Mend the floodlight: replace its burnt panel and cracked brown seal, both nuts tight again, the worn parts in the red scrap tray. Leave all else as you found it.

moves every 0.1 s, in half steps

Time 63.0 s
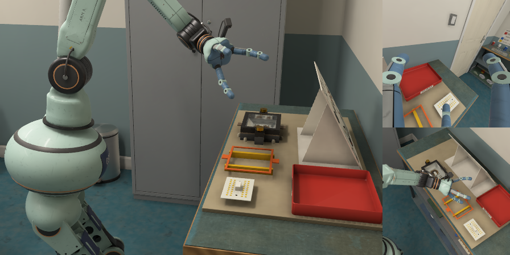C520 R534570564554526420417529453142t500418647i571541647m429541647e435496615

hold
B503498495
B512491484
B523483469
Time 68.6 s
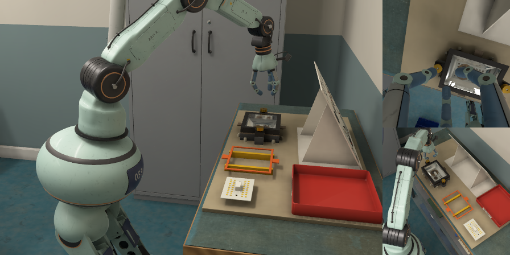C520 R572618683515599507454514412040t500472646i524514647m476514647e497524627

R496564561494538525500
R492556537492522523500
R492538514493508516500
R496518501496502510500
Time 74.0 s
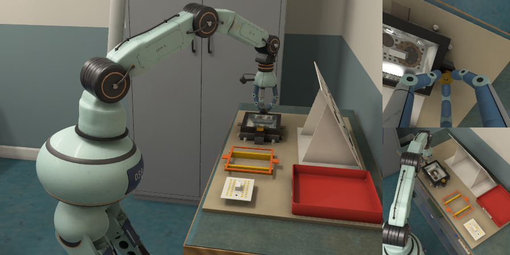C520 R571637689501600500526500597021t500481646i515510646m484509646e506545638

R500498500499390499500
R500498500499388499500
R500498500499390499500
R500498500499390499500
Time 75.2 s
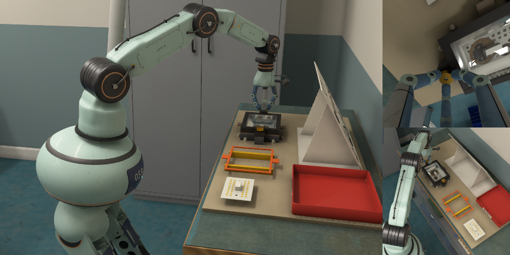C520 R571636689501600500408501460023t500481646i516510647m483509647e506545638

Rt500497500i503502500m497501500
Rt500495500i504502500m496502500
Rt500494500i506503499m495504499
Rt500496500i505502500m496503500
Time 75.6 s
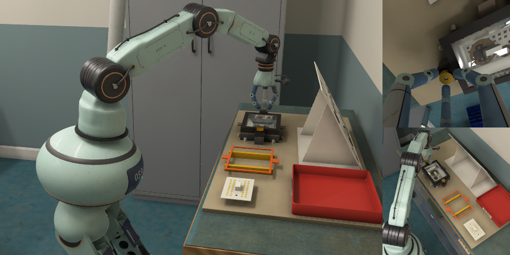C520 R571636689500600500409501460034t500475646i521513646m478512646e506545638

Ri503501500
R500502500500508500500
R500502500500546500500
R500500500500588500500
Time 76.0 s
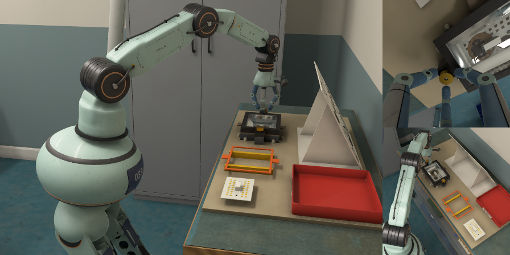C520 R571636689501600500401501483037t500474646i523513646m477513647e506546638

R500500500501606501500
R500500500501608501500
R500500500500608500500
R500500500500608500500
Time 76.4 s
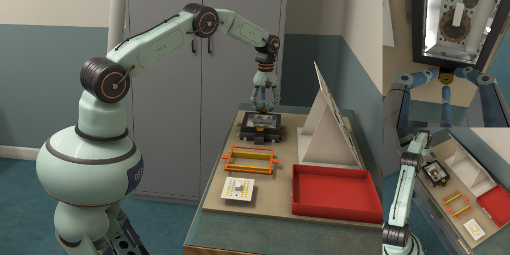C520 R571636689501600500420501560037t500474646i523513646m477513647e506545638

R500500500501608501500
R500500500501610501500
R500500500501610501500
R500500500501608501500
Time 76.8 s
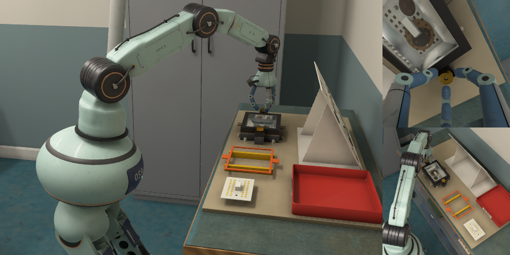C520 R571636689500600500490500599037t500474646i523513646m477513647e506545638

R500500500500608500500
R500500500500608500500
R500500500501608501500
R500500500501610501500
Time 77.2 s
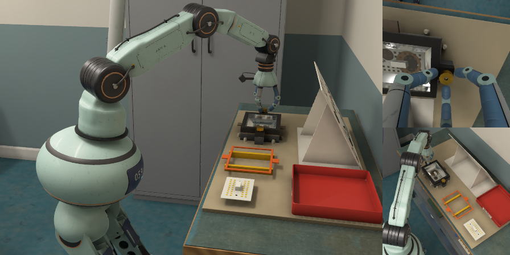C520 R571636689500600500566500575037t500474646i523513646m477513647e506546638

R500500500501612501500
R500500500500608500500
R500500500500608500500
R500502500503608500500
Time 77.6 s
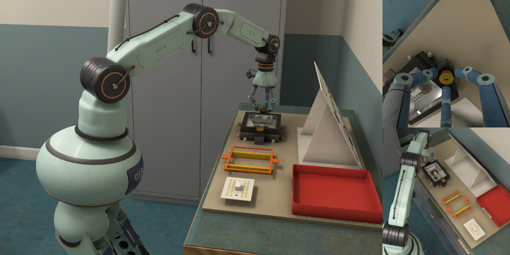C520 R571636689500600500600500504037t500474646i523513646m477513647e506546638

R500500500503610500500
R499500499501610501500
R500500500501610501500
R500500500500610500500
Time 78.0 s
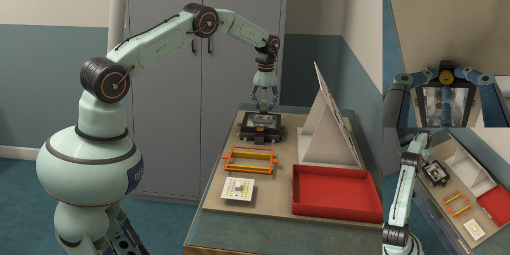C520 R571636689500600500571500429037t500474646i523513646m477513647e506545638

R500500500500610500500
R500500500501610501500
R500500500501608501500
R500500500500608500500t500504500i496498500m504498500
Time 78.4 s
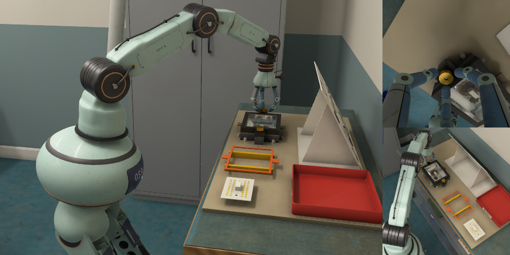C520 R571636689500600500496500400037t500474646i523513646m477513647e506546638

R500500500500610500500
R500500500500602500500t500504501i496498500m504498500
R500500500500564500500t500504501i496497500m504497500
R500500500500522500500t500504500i496497500m504497500
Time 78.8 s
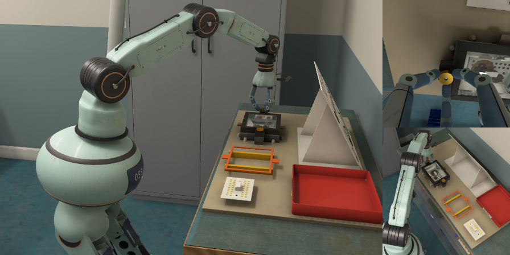C520 R571636689501600500441500419026t500479647i518510647m482510647e506546638

R500500500500504500500i496497500m504497500
Ri498499499m502499499
Rt500510496i489494494m511494494
Rt500518491i479488487m520488487
Rt500523488i474485482m526485482
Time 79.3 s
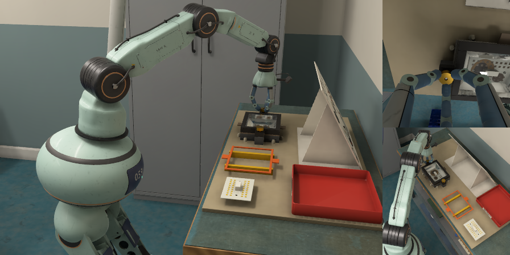C520 R571637689500600500440500420021t500481646i516509646m484509646e506546638

R500500500500476500500m525485483
R500498500500432500500t500521489
R500498500500400500500i476485484
R500498500499390499500m525486484
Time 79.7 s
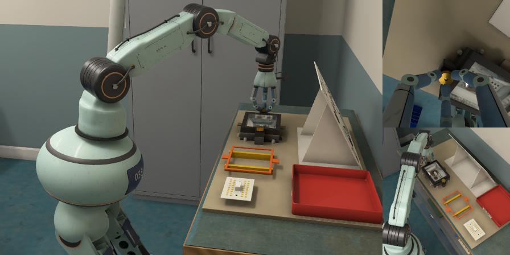C520 R571637689500600500491500400021t500482646i515510646m484508646e506546638

R499498499499390499500
R499498499500392500500
R500498500500390500500
R500498500499390499500
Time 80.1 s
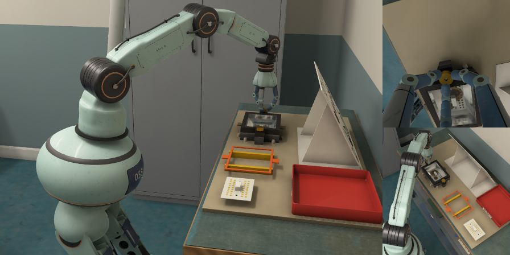C520 R571637689501600500566500425021t500482646i515510646m484509646e506545638

R499498499499392499500
R499498499499390499500
R500498500500392500500
R500498500499390501500
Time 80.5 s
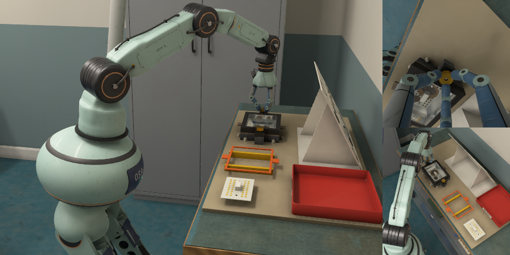C520 R571637689500600501600500498021t500482646i515510646m484509646e506545638

R499498499499392499500i476484484m526487484
R499498499499390499500
R500498500499388499500
R500498500499392499500
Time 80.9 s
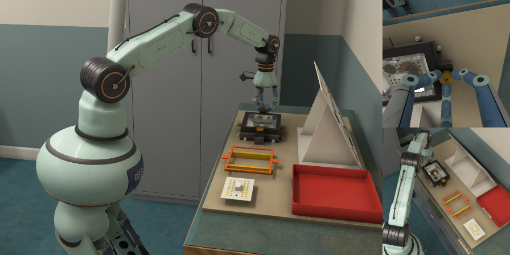C520 R571637689501600500570499572021t500482646i516510646m484509646e506545638

R500498500500390500500
R500498500500390500500
R500498500499390499500
R500498500499390499500
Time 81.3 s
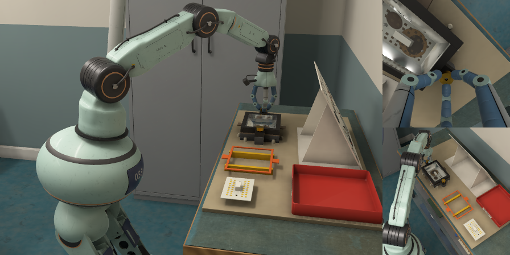C520 R571636689501600500495500600021t500482646i516510646m484509646e506545638

R500498500499390499500
R500498500499390499500
R500498500499392499500
R500498500500390500500
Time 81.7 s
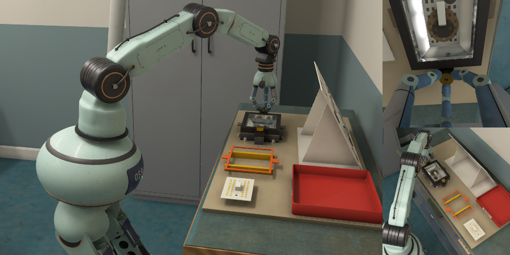C520 R571636689501600500424500565021t500482646i516510646m484509646e506545638

R500498500500390500500
R499498501499388499500
R497498500499392499500
R499498499499390499500
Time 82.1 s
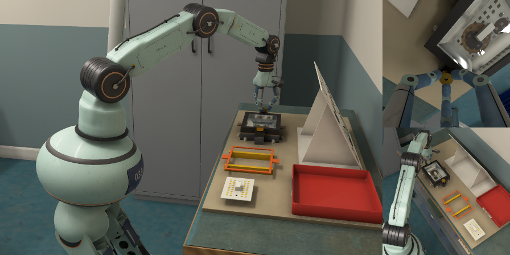C520 R571636689500600500401500488021t500482646i516510646m484509646e506546638

R500500500500414500500t500511495i487491493m514493493
R499498499500458500500t500501500i500500501m501500500
Rt500498500i502501500m498501500
R500500500t500496500i503502500m497502500
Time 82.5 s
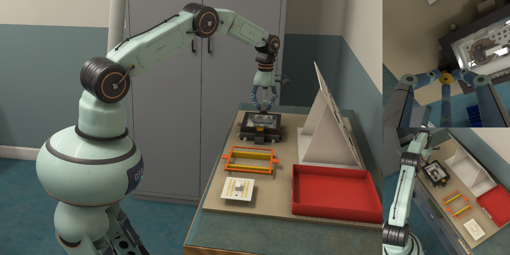C520 R571636689500600500408500460025t500479647i517511647m482510647e506545638

R500500500500500500500t500495499i505503499m495503499
Rt500495500i505503500m495503500
Ri504502500m497502500
hold
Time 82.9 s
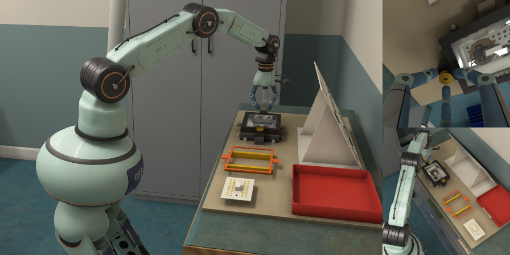C520 R571636689500600500408500460036t500474647i522513646m477513646e506545638

R500500500500524500500
R500500500500568500500
R500500500500600500500
R500500500501608501500
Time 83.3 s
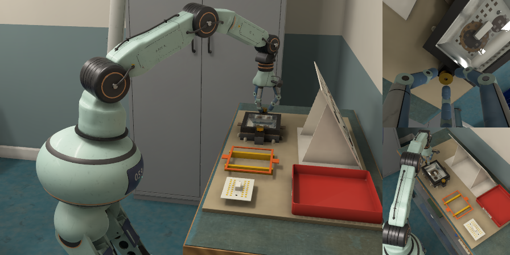C520 R571636689501600500401501513037t500474647i523514646m478513646e505545638

R500502500501610501500
R500502500500608500500
R500500500500608500500
R500500500501608501500
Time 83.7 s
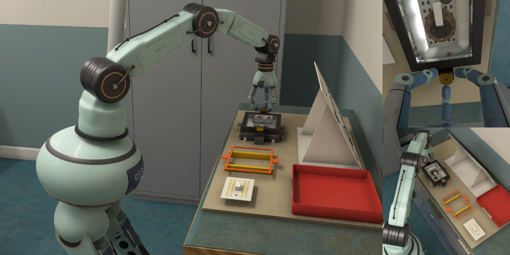C520 R571636689501600500442500582037t500474647i523514646m478513646e505545638

R500500500501608501500
R500500500501608501500
R500500500500610500500
R500500500500608500500
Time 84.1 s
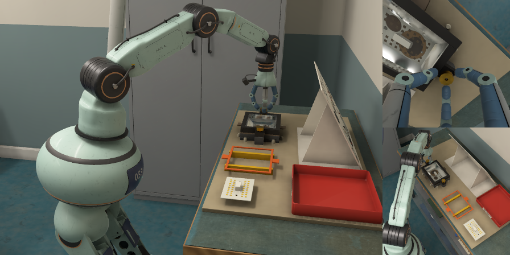C520 R571636689501600500520500598037t500474647i523514646m478513646e506545638

R500500500501610501500
R500500500501610501500
R500500500501608501500
R500500500500608500500
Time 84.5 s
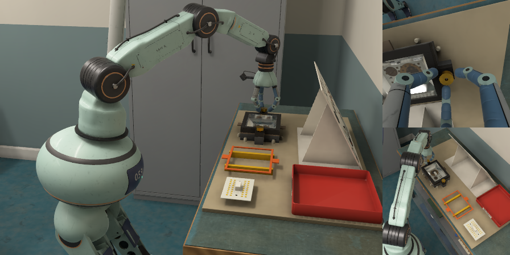C520 R571636689500600500585500552037t500474647i523514646m478513646e506546638

R500500500500610500500
R500500500501610499500
R500500500503610500500
R500500500501610501500
